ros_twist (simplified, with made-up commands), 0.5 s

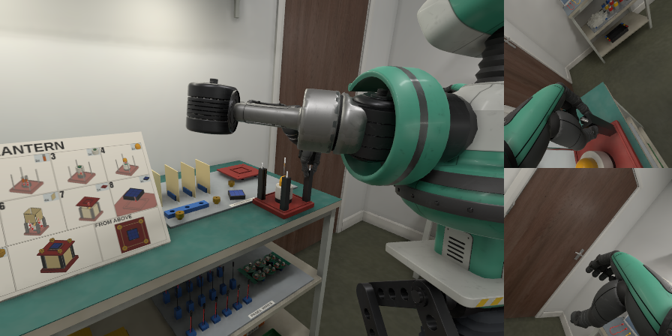R 567 -382 331, 64 -1 -77, 77 0 64, 71, tips 15 4 125, 21 90 125, 4 90 125, -12 90 122, -27 91 109. L 462 159 124, 0 -1 -100, -53 85 -1, 5, tips 15 -33 124, 15 -61 125, 7 -44 67, -9 -40 59, -20 -39 54. Base. Camera -384 502 416, 94 -17 -30, -16 -99 4

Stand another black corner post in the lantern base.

right_twist: {linear: {x: 0.000, y: 0.000, z: 0.000}, angular: {x: 0.00, y: 0.00, z: 0.00}}
right_gripper: {position: 0.072}
right_thumb: {thumb_x: 0.000, thumb_y: 0.000, thumb_z: 0.000}
right_index: {index_x: 0.000, index_y: 0.000, index_z: 0.000}
right_middle: {middle_x: 0.000, middle_y: 0.000, middle_z: 0.000}
right_ring: {ring_x: 0.000, ring_y: 0.000, ring_z: 0.000}
right_little: {little_x: 0.000, little_y: 0.000, little_z: 0.000}
left_twist: {linear: {x: 0.000, y: 0.001, z: 0.007}, angular: {x: -0.01, y: 0.00, z: 0.68}}
left_gripper: {position: 0.000}
left_thumb: {thumb_x: 0.000, thumb_y: 0.000, thumb_z: 0.000}
left_index: {index_x: 0.000, index_y: 0.000, index_z: 0.000}
left_middle: {middle_x: 0.000, middle_y: -0.002, middle_z: -0.006}
left_ring: {ring_x: -0.002, ring_y: -0.002, ring_z: -0.001}
left_little: {little_x: 0.000, little_y: -0.002, little_z: -0.002}
cmd_vel: {linear: {x: 0.000, y: 0.000}, angular: {z: 0.000}}
